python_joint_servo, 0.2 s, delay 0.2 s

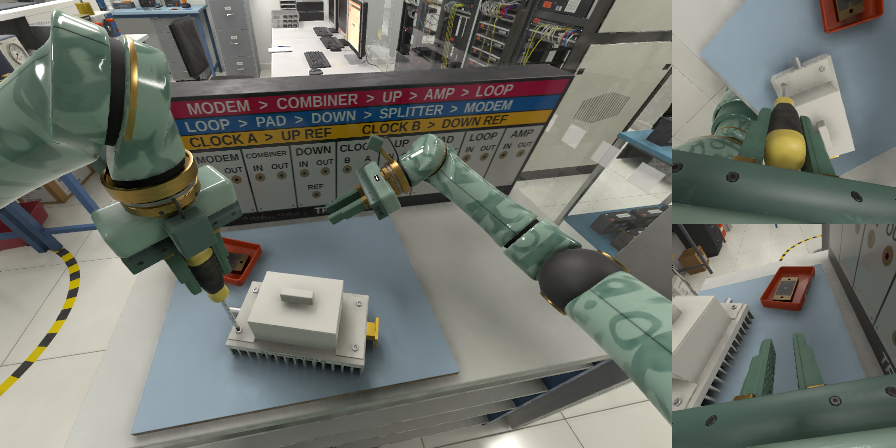R joints 64 26 -47 72 -98 90 86, 566 -56 128, -9 88 -46, 100 10 0, 20. L joints 92 32 -64 123 158 -147 -171, 375 121 218, 0 0 -100, 63 -78 0, 29. Torso joints 303. Base. Head -7 44. Camera 161 -10 492, 71 -9 -70, -12 -99 0
right.servo_j([1.117, 0.454, -0.813, 1.249, -1.705, 1.564, 1.501])
right.gripper.move(0.020)
left.servo_j([1.613, 0.565, -1.115, 2.144, 2.750, -2.561, -2.984])
left.gripper.move(0.029)
torso.move(0.303)
base.move(0.000, 0.000, 0.000)
head.move(-0.124, 0.770)

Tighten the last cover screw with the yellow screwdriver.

right.servo_j([1.117, 0.455, -0.813, 1.251, -1.705, 1.564, 1.502])
left.servo_j([1.640, 0.572, -1.131, 2.140, 2.748, -2.533, -2.933])
left.gripper.move(0.000)
